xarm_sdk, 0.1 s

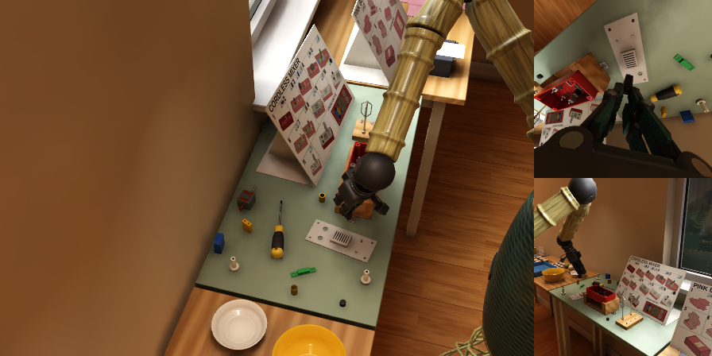R 572 -100 166, 34 -25 -91, 58 81 -1, 11. Base. Camera 286 888 1393, 31 -60 -74, -91 -42 -4
arm.set_servo_cartesian([572.4, -100.3, 166.4, -179.6, 24.8, 144.5])
arm.set_gripper_position(83)
base.move(0.0, 0.0, 0.0)

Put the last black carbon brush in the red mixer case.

arm.set_servo_cartesian([576.1, -154.8, 173.1, -179.2, 25.0, 158.2])
arm.set_gripper_position(46)
base.move(-0.1, 0.0, 0.0)
